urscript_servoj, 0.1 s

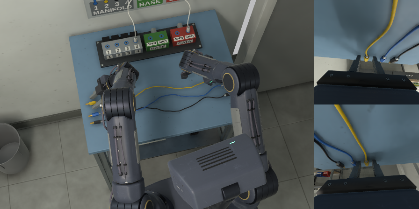R joints -12 60 -5 78 -60 71 135, 557 -257 17, 0 -66 -76, 100 0 -1, 34. L joints -18 60 -18 80 -50 65 132, 550 271 17, -3 65 -76, -100 -4 0, 36. Torso joints 530. Base. Camera -170 176 1543, 39 -9 -92, -21 -98 0
servoj([-0.2058, 1.0444, -0.0953, 1.3695, -1.0494, 1.2428, 2.3544]) # right
rq_move(177) # right
servoj([-0.3095, 1.0468, -0.3074, 1.3913, -0.8805, 1.1402, 2.3065]) # left
rq_move(172) # left
set_torso([0.530])
set_base([0.000, 0.000, 0.0000])

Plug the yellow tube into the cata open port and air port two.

servoj([-0.2042, 1.0505, -0.0963, 1.3671, -1.0493, 1.2386, 2.3566]) # right
rq_move(255) # right
servoj([-0.3075, 1.0524, -0.3080, 1.3900, -0.8799, 1.1349, 2.3104]) # left
rq_move(255) # left
set_base([0.000, 0.000, 0.0005])
